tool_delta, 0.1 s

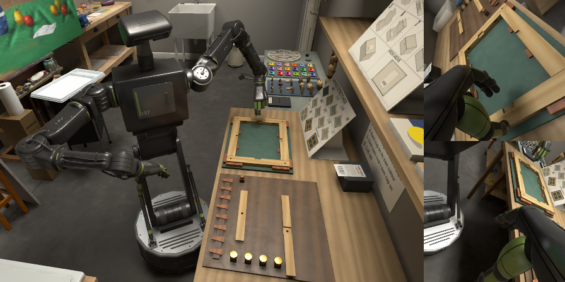R -256 771 734, 1 100 0, 51 0 86, 96, tips 15 -12 123, 21 106 124, 4 106 125, -13 107 122, -28 104 102. L 241 827 1344, 11 99 -2, 13 1 99, 49, tips 15 -15 125, 23 -78 126, 6 -79 126, -10 -40 66, -21 -39 60. Base. Camera 926, -2 61 79, 100 3 0

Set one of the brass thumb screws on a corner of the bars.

R501501499500500500500t500500500r500500500 L500501500500500500499t500500500i500500500m500500500r500500500l500500500 B503498504
